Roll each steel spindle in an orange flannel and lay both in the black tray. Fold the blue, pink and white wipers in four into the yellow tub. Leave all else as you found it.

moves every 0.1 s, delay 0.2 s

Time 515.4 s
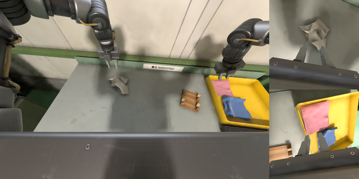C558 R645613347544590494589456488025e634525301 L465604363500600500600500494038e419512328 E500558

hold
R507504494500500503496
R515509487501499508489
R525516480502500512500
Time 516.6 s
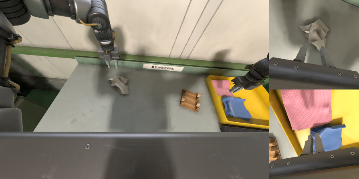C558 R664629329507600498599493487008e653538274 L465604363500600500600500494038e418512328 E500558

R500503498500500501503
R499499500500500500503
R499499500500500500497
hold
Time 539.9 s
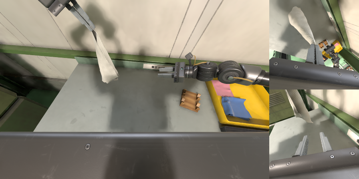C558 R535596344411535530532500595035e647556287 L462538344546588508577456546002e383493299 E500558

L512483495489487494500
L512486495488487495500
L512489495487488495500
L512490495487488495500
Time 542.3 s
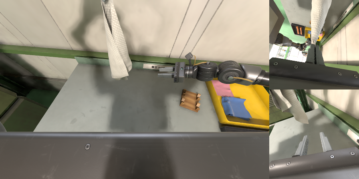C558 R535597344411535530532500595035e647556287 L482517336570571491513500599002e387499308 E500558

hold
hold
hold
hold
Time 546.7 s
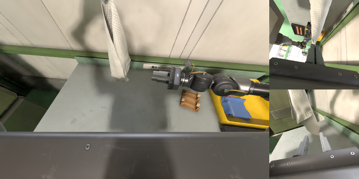C558 R522589331406513531531500595032e645565288 L482517336570571491513500599002e387499308 E500558

R477487481503499511500
R475488483503500510500
R475490487503500509500
R476492492503500508500
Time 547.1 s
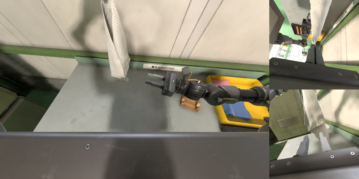C558 R513583322405496530530500595032e641574291 L482516336570571491513500599002e387499308 E500558

R481494495502500506500
R487496497501500504500
R493498498501500502500
hold
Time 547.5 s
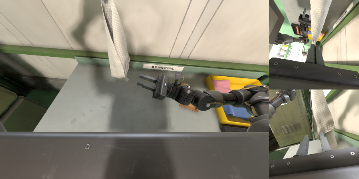C558 R504579318406485530531500595032e632585297 L482516336570571491513500599002e387499308 E500558

hold
hold
R493499501500500500495
R486499502500500500492
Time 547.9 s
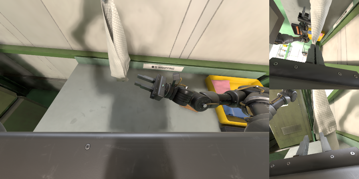C558 R502579318406483530531500595032e630587297 L482516336570571491513500599002e387499308 E500558

R483498503e483504514
R483498503500500500491e483503514
R484498503
R484498502
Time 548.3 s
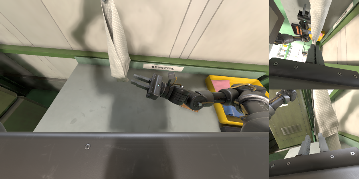C558 R496579319406482530531500595020e625589301 L482517336570571491513500599002e387499308 E500558

R487498502
R489498502
R491498503
R492498503
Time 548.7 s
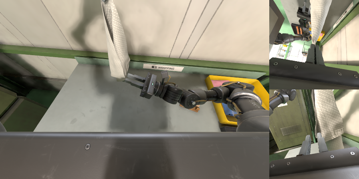C558 R490578320406482530531500595020e619591306 L482517336570571491513500599002e387499308 E500558

R492498502
R492498501
R492499501
R492499501
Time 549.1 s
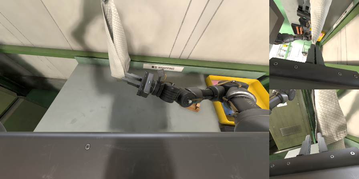C558 R487577321406482530531500595020e615592308 L482517336570571491513500599002e387499308 E500558

R492499501
R492498501
R495499501
hold
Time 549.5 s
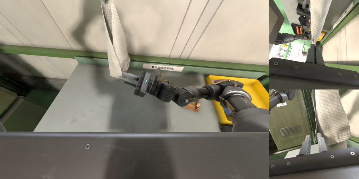C558 R483577321406482530531500595020e611593310 L482517336570571491513500599002e387499308 E500558

hold
hold
hold
hold
hold
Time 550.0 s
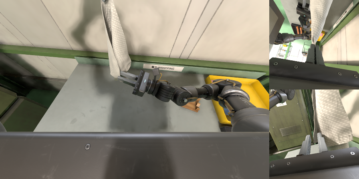C558 R482577322406482530531500595020e610593311 L482517336570571491513500599002e387499308 E500558

hold
hold
hold
hold
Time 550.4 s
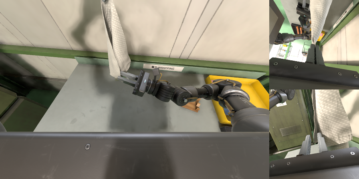C558 R482577322406483530531500595020e610593311 L482517336570571491513500599002e387499308 E500558

hold
hold
hold
hold
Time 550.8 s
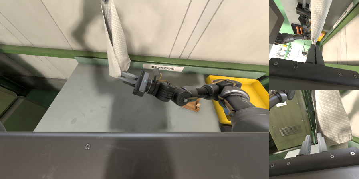C558 R482577322406483530531500595020e610593311 L482517336570571491513500599002e387499308 E500558

hold
hold
hold
hold
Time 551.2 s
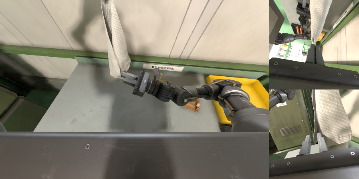C558 R482577322406483530531500595020e610593311 L482517336570571491513500599002e387499308 E500558

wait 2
R499500498
R499501497500500500497
R499502496
R499502497
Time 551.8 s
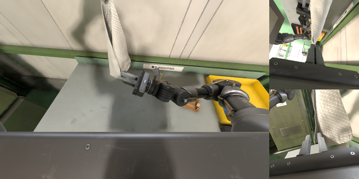C558 R482577321406483530531500595020e610593311 L482517336570571491513500599002e387499308 E500558

R498501497
R497500497
R497500496
R498500497
